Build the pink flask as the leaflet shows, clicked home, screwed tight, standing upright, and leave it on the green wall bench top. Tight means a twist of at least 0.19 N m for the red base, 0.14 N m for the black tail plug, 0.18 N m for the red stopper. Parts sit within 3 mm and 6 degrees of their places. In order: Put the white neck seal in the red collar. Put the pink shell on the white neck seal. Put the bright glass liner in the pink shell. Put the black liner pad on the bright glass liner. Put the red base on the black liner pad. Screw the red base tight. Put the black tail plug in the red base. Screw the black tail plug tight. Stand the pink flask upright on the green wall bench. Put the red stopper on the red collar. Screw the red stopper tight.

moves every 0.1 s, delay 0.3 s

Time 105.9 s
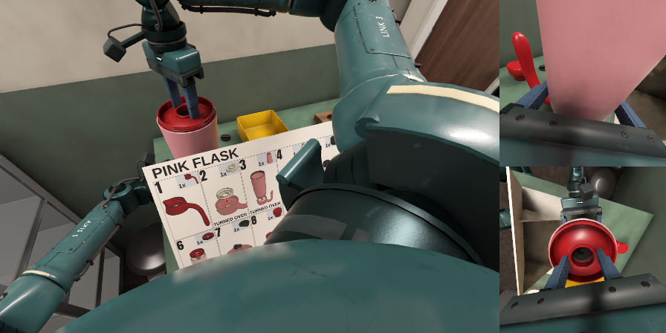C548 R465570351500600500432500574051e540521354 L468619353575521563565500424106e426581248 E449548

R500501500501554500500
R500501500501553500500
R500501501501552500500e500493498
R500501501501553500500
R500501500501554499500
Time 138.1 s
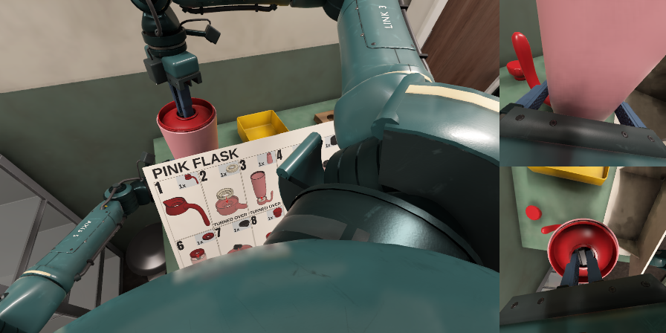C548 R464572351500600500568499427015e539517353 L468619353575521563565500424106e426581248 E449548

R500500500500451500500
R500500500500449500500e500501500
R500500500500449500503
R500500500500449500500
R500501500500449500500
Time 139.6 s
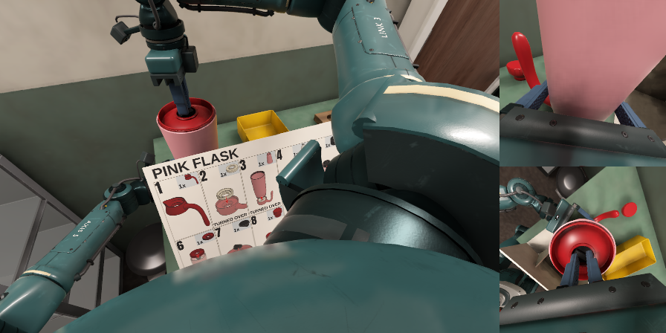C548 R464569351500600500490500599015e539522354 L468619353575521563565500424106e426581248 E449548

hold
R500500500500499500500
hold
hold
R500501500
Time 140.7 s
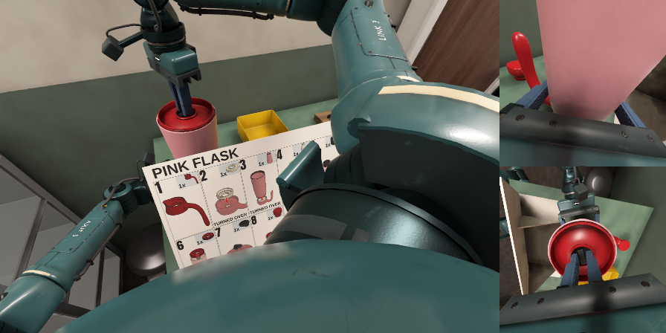C548 R464571351500600500432500573015e539523355 L468619353575521563565500424106e426581248 E449548

R500500500500500500485
hold
hold
hold
R500500500500503500500
R500500501500521500500
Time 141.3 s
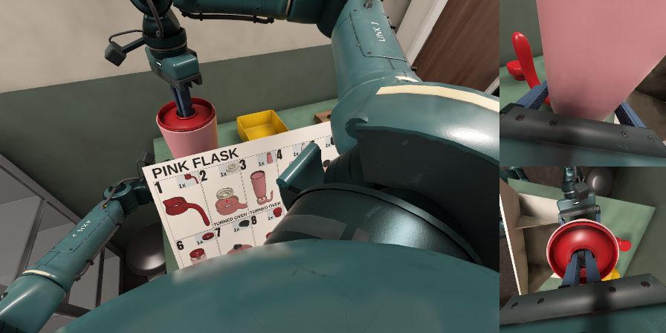C548 R464572351500600500432500573011e539524355 L468619353575521563565499424106e426581248 E449548

R500500501500539500500
R500500500501547500500e500495499
R500500500501548500500
R500500500500549500500
R500500501500549500500
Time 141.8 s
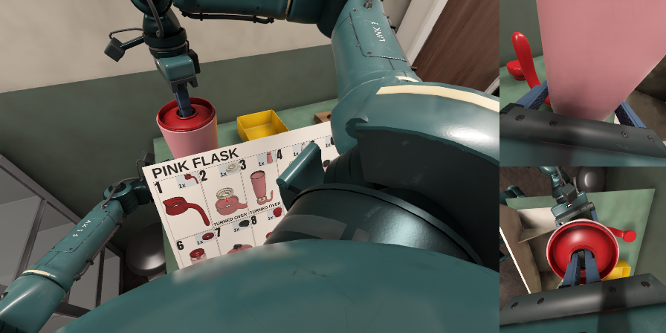C548 R464572351500600500457501590011e539524355 L468619353575521563565499424106e426581248 E449548

R500500500501548500500e500496499
R500500500501548500500
R499500500501549500500
R500500500501549500500e500494498
R500500500501548500500
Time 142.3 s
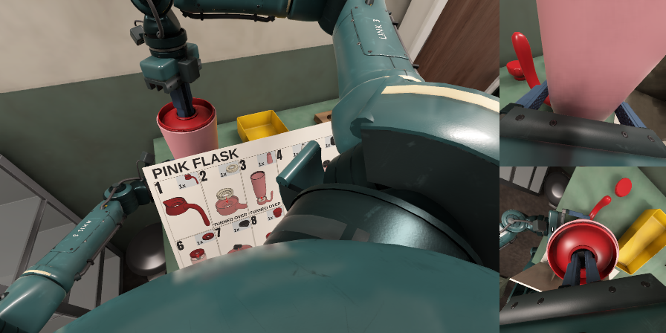C548 R464572351500600500547500588011e539522354 L468619353575521563565500424106e426581248 E449548

R500500500501548500500
R500500500501548500500
R500500500501547500500e500493498
R500500500501544500500
R499500500501539500500
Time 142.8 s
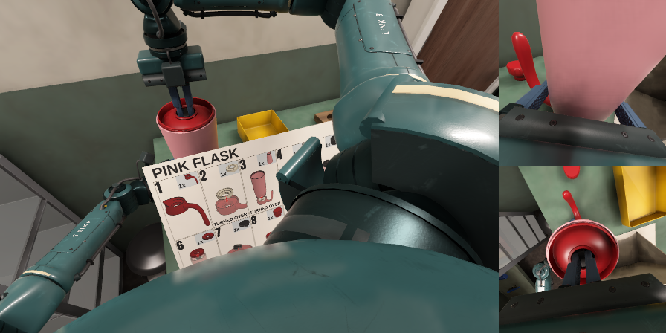C548 R464572351500600500599500514011e540520354 L468618353575521563565500424106e426581248 E449548

R499500501500530500500
R500500501500522500500
R500500500501516500500
R500500500501512500500
hold
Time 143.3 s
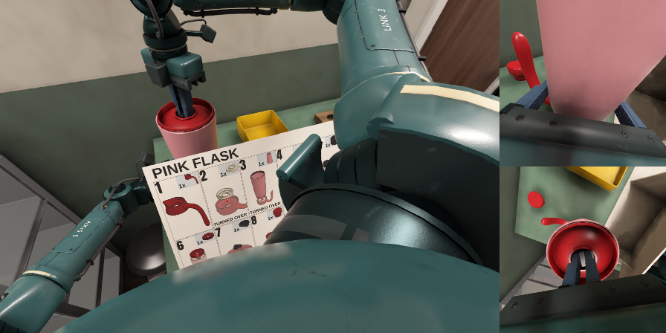C548 R464572351500600500583500445011e540518353 L468619353575520563565500424106e426582248 E449548

hold
hold
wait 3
R500500500500501500510
R500500500500501500504
R500499500
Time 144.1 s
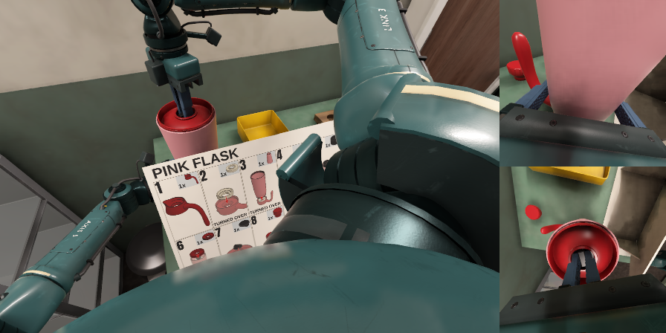C548 R464572351500600500569500427011e540518353 L468619353575521563565499424106e426582248 E449548

R500494500
R500490500501496500500
R500493500500478499500
R500498500500459499500
R500500500500450500500e500503501
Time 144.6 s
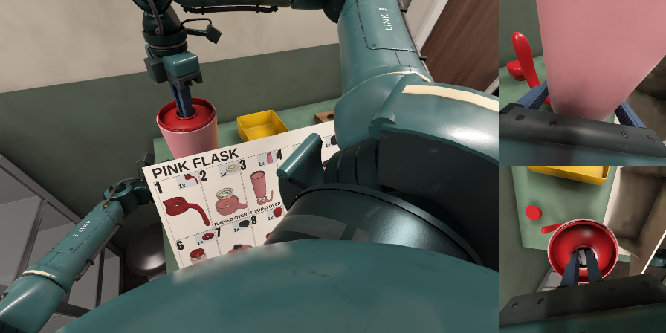C548 R464571351500600500569500427015e540517353 L468619353575521563565500424106e426581248 E449548

R500500500500449500500
R500500500500449500500
R500500500500450500500e500503501
R500500500500449500500
R500500500500449500500
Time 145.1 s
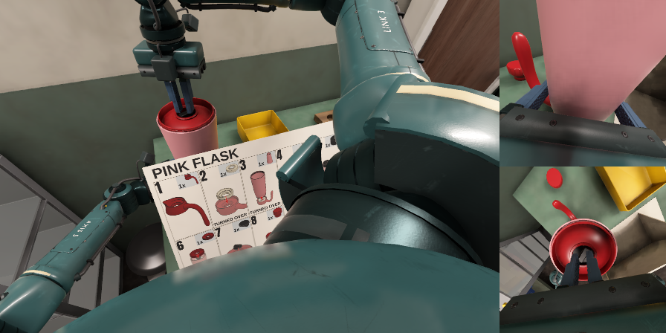C548 R464570351500600500600500500015e539518353 L468619353575521563565500424106e426581248 E449548

R500500500499449499500e499503501
R500500500499449499500
R500500500500449500500
R500500500500449500500e500501500
R500500500500449500500
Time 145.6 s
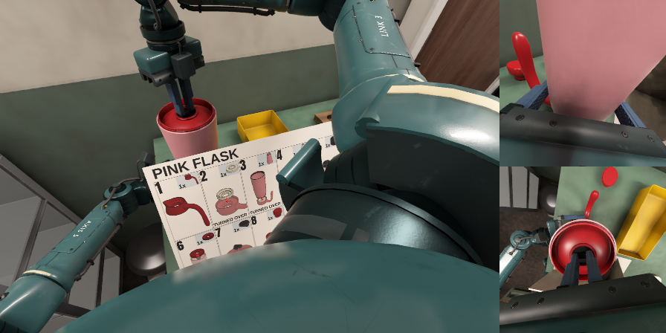C548 R464570351501600500556500583015e539521354 L468619353575521563565500424106e426581248 E449548

R500500500500449500500
R500501500499449500500
R500500500499452500500
R500500500500471500500
R500500500500490500500
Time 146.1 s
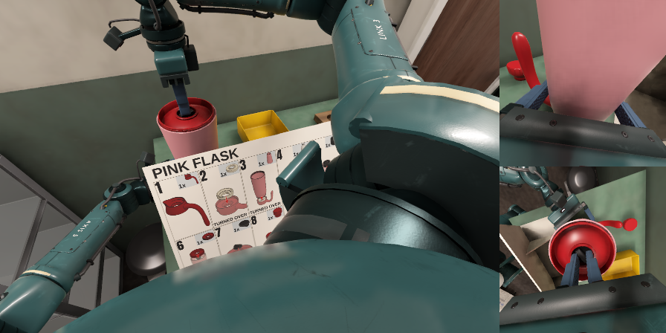C548 R464570351500600500462500592015e539522354 L468619353575521563565500424106e426581248 E449548

hold
hold
R500501500
R500503500
R500506500e501497499
R500509500e501500500
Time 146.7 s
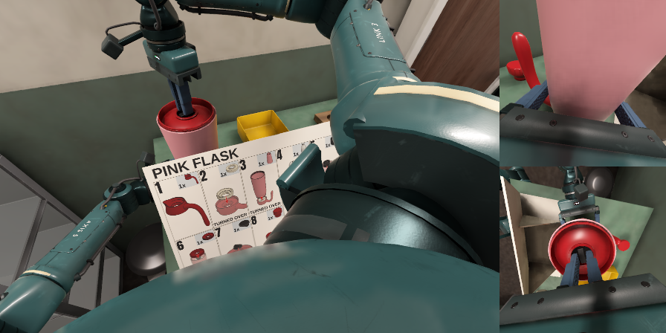C548 R464570351500600500431500572015e539524355 L468619353575521563565500424106e426581248 E449548

R500506500e501501500
Re501500500
hold
R500500500500500500485
hold
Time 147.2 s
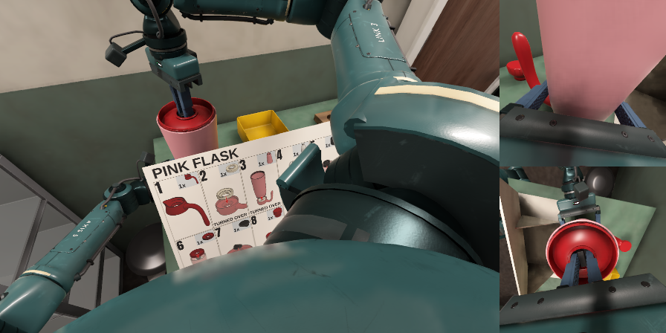C548 R464573351500600500431500573015e539524355 L468618353575521563565500424106e426581248 E449548

hold
hold
hold
hold
R500500500500510500500
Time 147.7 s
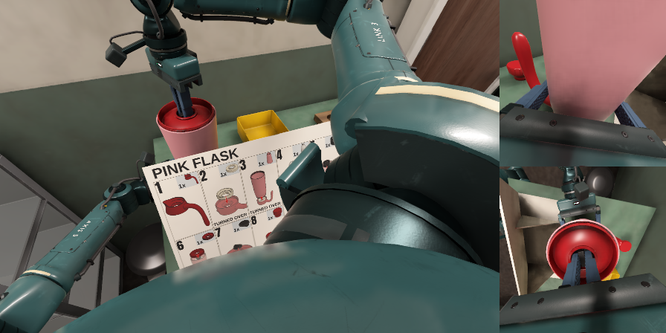C548 R464573351500600500431500573011e539524355 L468619353575521563565499424106e426581248 E449548

R500500500501520500500
R500500500501522500500
R500500501500522500500
R500500501500523500500
R500500500500522500500
R500500500500498500500 L500500500500500500500
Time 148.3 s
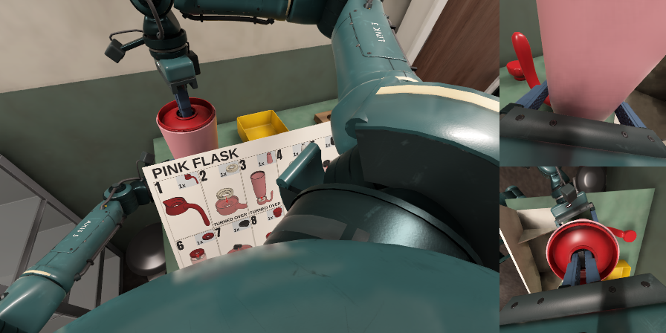C548 R464573351500600500454500589011e539524355 L468619353575521563565500424106e426581248 E449548

hold
hold
hold
hold
R500500500500508500500
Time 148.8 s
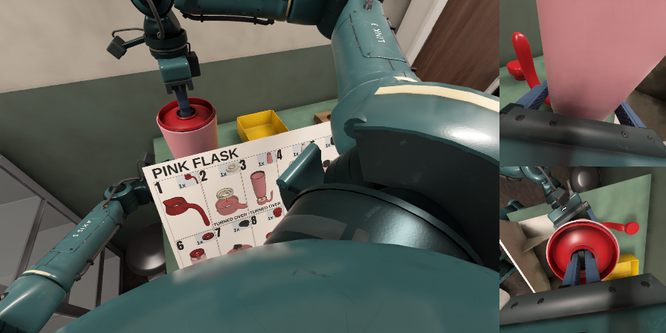C548 R464573351500600500465500594011e539524355 L468619353575521563565499424106e426581248 E449548

R500500500500515500500
R500500500500511500500
R500500500500505500500
hold
hold
hold
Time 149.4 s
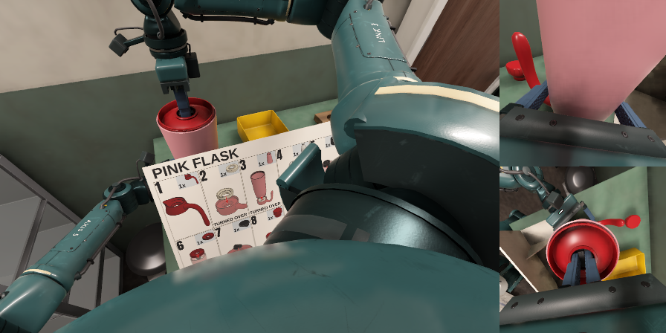C548 R464573351500600500477500597011e539524355 L468619353575521563564500423106e426581248 E449548

R500500500500501500510
R500500500500501500504
R500495500
R500486500
R500480501
R500478502
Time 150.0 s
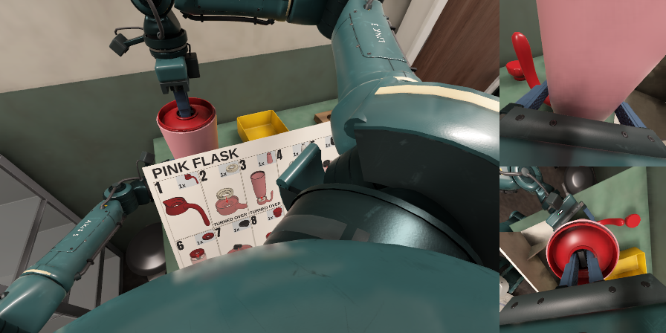C548 R464572351500600500479500598015e539524355 L468619353575521563564500423106e426581248 E449548

R499482511500501500540
R498488525500501500540e496494499
R496495538500502499540e494495499
R495500548500503500540
R494508551500503500532
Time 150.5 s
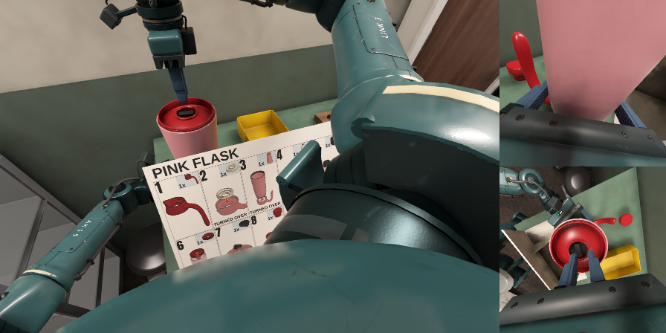C548 R464563353500600500480500598020e538521354 L468619353575521563564500424106e426581248 E449548

R494518549501503500500
R493529543501503500500
R492538537501503500500
R491544531501503500500 L500496500
R492548526501502500500 L500490500
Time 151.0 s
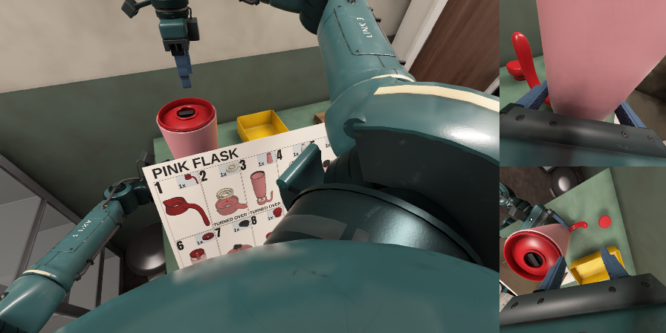C548 R461565378500600499485501599065e532522355 L468619353575521563564500424106e426581248 E449548

R493550521501502500500 L500483501498499497500
R494552518 L498479501494497492500
R495552517 L496477501490496487500
R496552515 L493476501488496484500
R496545511 L490476502487495483500
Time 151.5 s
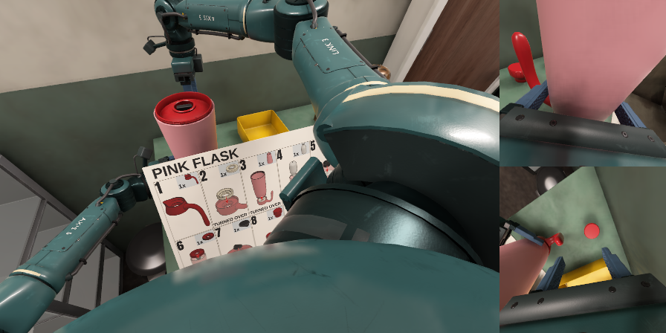C548 R457592395500600499490501600070e521532356 L467614353575521563565495425106e423580247 E449548

R497534508 L488473503486495483500
R498520505 L487472503487496484500
R499509501501501500500 L486471503487496484500
L484470503487496484500
L483470503487496484500
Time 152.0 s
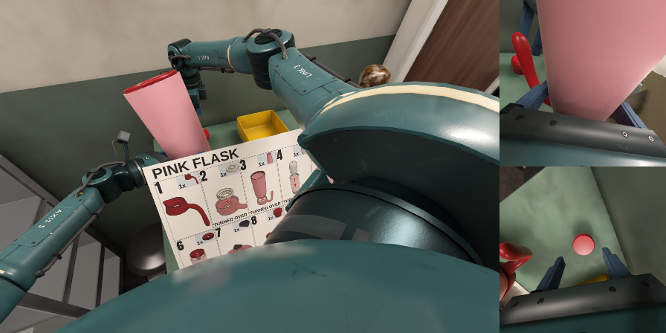C548 R455615402500600499491501600070e511545354 L462601354574515565564455437106e417575246 E449548

L483469503488496483500
L482468504488497484500
L480467504487497484500
L481468504487497484500
L482468504488497483500
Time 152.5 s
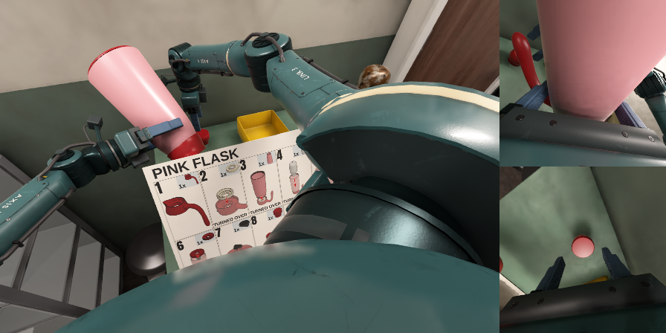C548 R455617402500600500491500600070e510546354 L453585356573509567547422459106e411567245 E449548

L483469503488498483500
L484471503488498484500e496482502
L486474503488498484500e497483502
L488475502488498483500
L490478502488499484500
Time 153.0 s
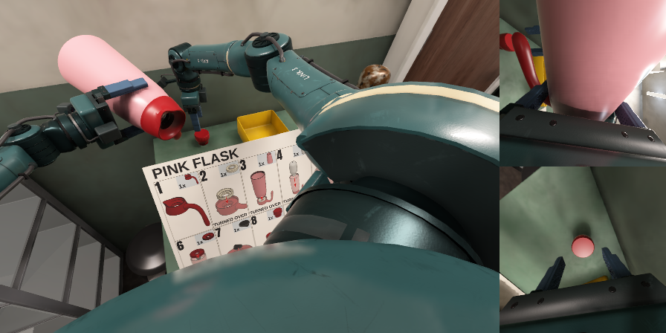C548 R455617402500600500491500600070e510546354 L444570358573504569521404483106e408558246 E449548

L492481502488499484500
L496483501488499483500
L498487500488499483500
L501490500488500483500
L505494499488500483500
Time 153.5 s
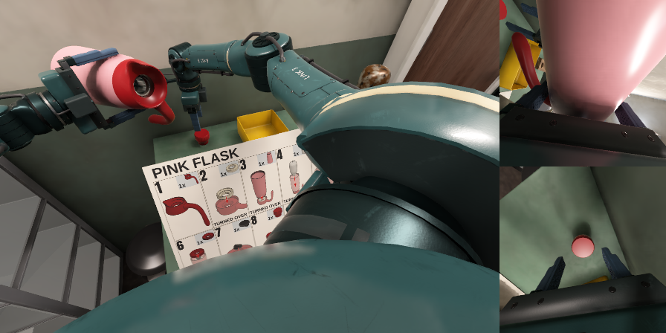C548 R455616402500600500491500600070e510546354 L437556360571497571483402513106e407550247 E449548

L509498498489500484500
L513503497489501483500
L517508496488502482500
L519512496488501483500
L519515496488501483500
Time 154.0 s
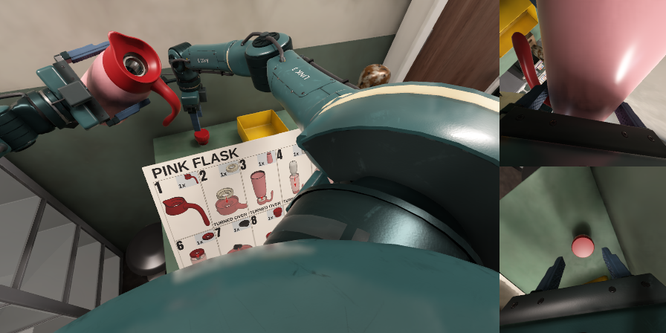C548 R455616402500600500491500600070e510546354 L439554360569492572455418534106e405550245 E449548

L521517496489502483500
L523520495489502483500
L525523495488503482500e506517499
L525525495488503482500
L526526495489503483500
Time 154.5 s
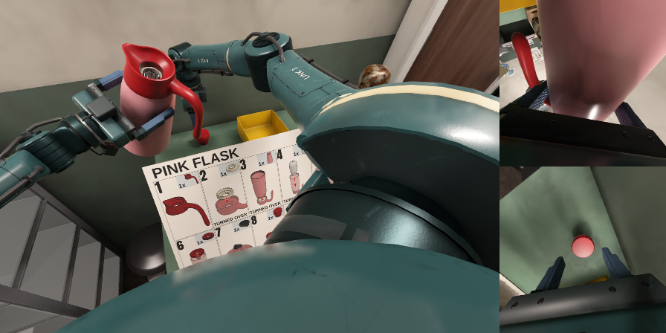C548 R455616402500600500491500600070e510546354 L451563358567486573431453555106e405557244 E449548

L525527494490502484500
L521523495492502487500
L515517497494502491500
L509510498496501494500
hold
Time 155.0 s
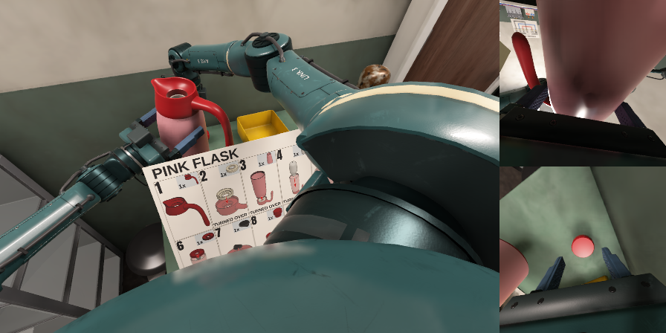C548 R455617402500600500491500600070e510546354 L463576355565481574424488564106e410569243 E449548

hold
hold
hold
hold
hold
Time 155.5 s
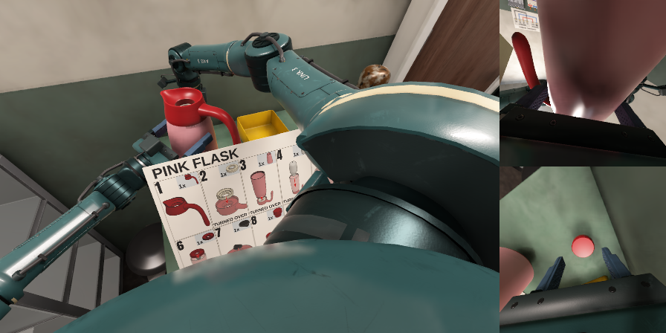C548 R455617402500600500491500600070e510546354 L467582354564480574425500566106e413574243 E449548

L500498499500500499500
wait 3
L500504500
L500509500
L501510499
L501508499
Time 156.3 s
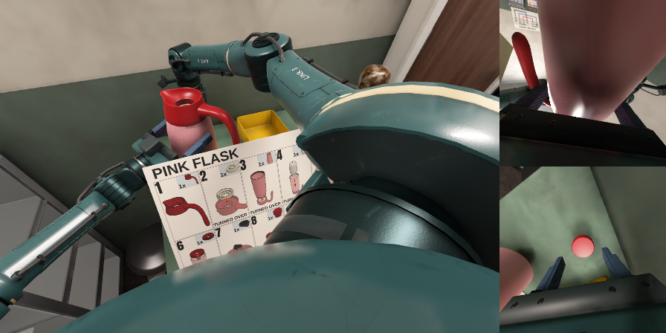C548 R455617402500600500491500600070e510546354 L467582354564479574425501566106e413574243 E449548

L500504500
hold
hold
L500499500
L500501500
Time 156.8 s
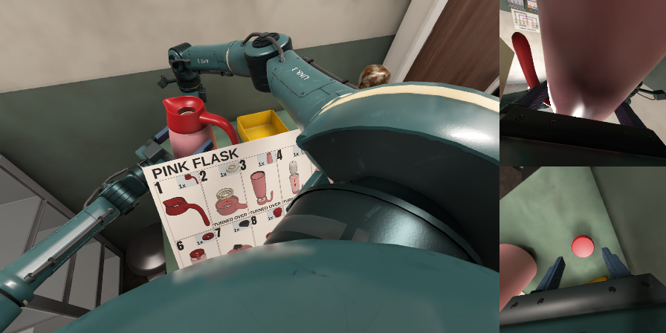C548 R455617402500600500491500600070e510546354 L467586354564479574425501566106e415576243 E449548

L500503500
L500504499
L500505499
L500505500
L501504500
L501504500
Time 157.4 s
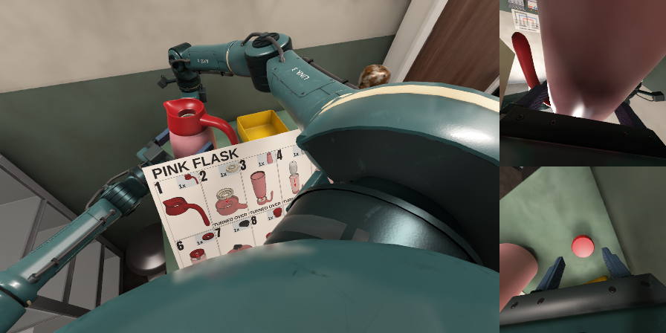C548 R455617402500600500491500600070e510546354 L467588354564479574425501566106e415577243 E449548

L501504500
L501506500
L500499500500500500500
hold
hold
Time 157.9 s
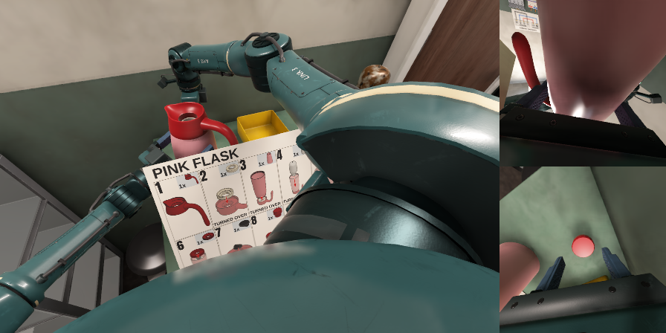C548 R455616402500600500491500600070e510546354 L467590354564478574425501566106e417578244 E449548

hold
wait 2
R501508500 L501499500
R501517500
R500521500 L501499500499500500500
R500521500 L500499500
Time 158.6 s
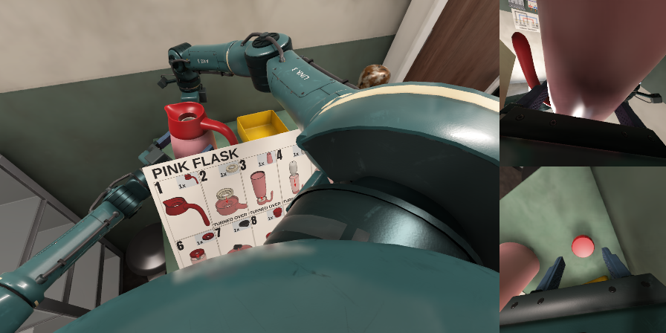C548 R455617402500600500491500600070e510546354 L467590354564478574425501566106e417578244 E449548

R501518500
R501515500
R500512500
R500509500
hold
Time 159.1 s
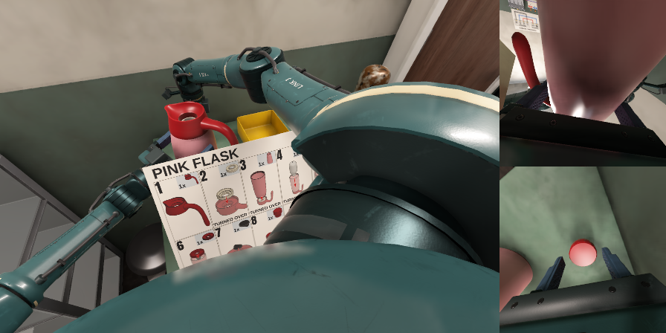C548 R455627402500600500492500600070e507552352 L467590354564479574425501566106e416578243 E449548

R500501500
hold
hold
R500499500500500500460
R500499500500500500460
R500500500500500500460
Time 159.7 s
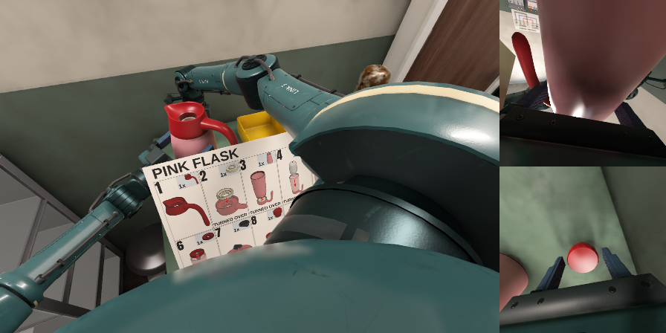C548 R455631402500600500491500600070e506554352 L467590354564479574425501566106e416578243 E449548

R500500499500500500460
R500500499500500500460
R500500500500500500490
R500500500500500500490
R500500500500500500490
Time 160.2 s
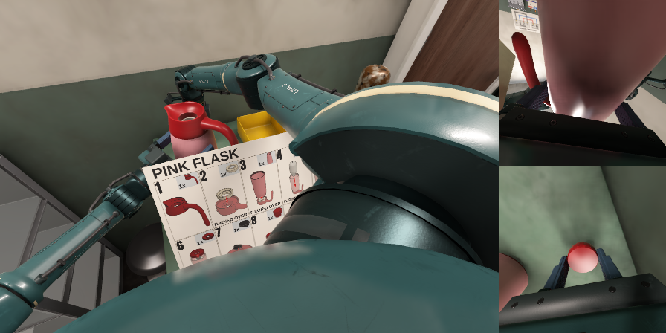C548 R455631402500600500491500600052e506554352 L467590354564479574425501566106e416578243 E449548

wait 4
R500491500
R500482499500498500500
R501473499500492500500
R500468497500483500500
R500462494499476500500
